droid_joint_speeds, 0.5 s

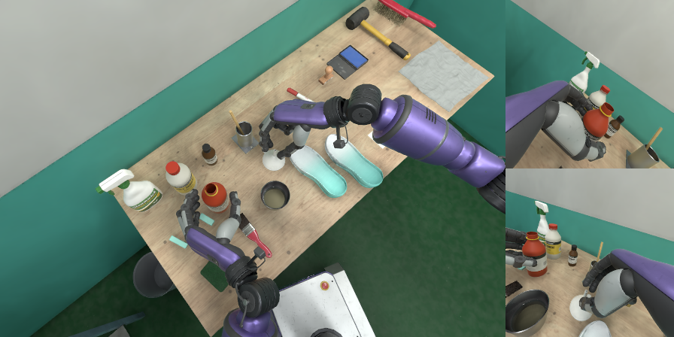R joints 52 25 -52 87 66 -57 15, 825 -22 87, -16 39 -91, 82 56 10, 29, tips 27 55 218, 42 113 219, 11 109 219, -17 70 116, -37 69 105. L joints 0 14 -30 125 -44 -68 127, 733 236 104, 85 -35 -39, -38 -93 0, 100, tips 26 -18 218, 36 -144 219, 7 -145 219, -22 -145 213, -48 -145 191. Torso joints 582. Camera 467 182 996, 33 -11 -94, -36 -93 -2

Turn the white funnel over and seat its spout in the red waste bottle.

[-0.01, -0.01, -0.01, -0.01, -0.01, 0.01, 0.00, 0.93, 0.001, 0.015, 0.000, 0.000, -0.014, 0.000, -0.001, -0.016, 0.000, 0.000, 0.000, 0.000, 0.000, 0.000, 0.000, 0.01, -0.01, 0.00, -0.03, 0.00, 0.01, 0.00, 0.50, 0.000, -0.014, 0.000, 0.000, 0.015, 0.000, 0.000, 0.015, 0.000, 0.000, 0.015, 0.000, 0.000, 0.019, 0.000, 0.000]
